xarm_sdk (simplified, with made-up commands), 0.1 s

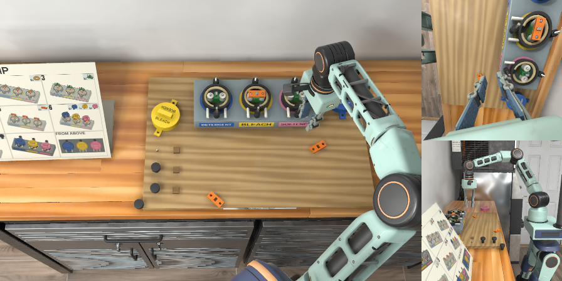R 513 -92 131, 0 0 -100, 93 36 0, 29. Base. Camera -56 188 1239, 42 -1 -91, -1 -100 1
arm.set_servo_cartesian([513.1, -92.2, 130.8, 180.0, 0.1, 110.9])
arm.set_gripper_position(181)
base.move(0.0, 0.0, 0.0)

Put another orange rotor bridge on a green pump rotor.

arm.set_servo_cartesian([489.8, -121.7, 101.1, 180.2, 0.0, 116.1])
